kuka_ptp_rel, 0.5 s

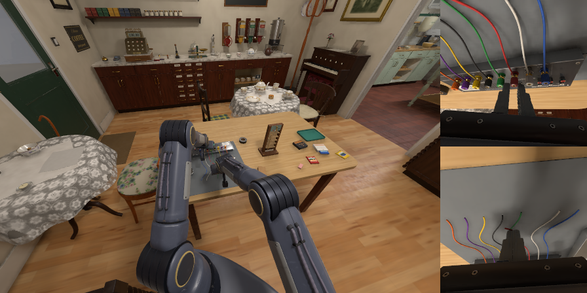R joints -51 79 -11 56 -11 31 14, 526 302 789, 37 33 -87, -67 74 0, 0. L joints 10 47 -21 78 0 9 -4, 655 463 808, 59 23 -77, -36 93 0, 12. Torso joints 435. Camera 48 42 1457, 66 35 -66, 47 -88 0

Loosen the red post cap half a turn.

R: PTP_REL {A1 -0.11, A2 -0.06, A3 -0.08, A4 0.14, A5 -0.01, A6 -0.07, A7 0.11}
R: GRIP(2.5)
L: PTP_REL {A1 -16.24, A2 9.25, A3 -23.55, A4 -2.03, A5 7.91, A6 4.70, A7 22.67}
L: GRIP(0.5)
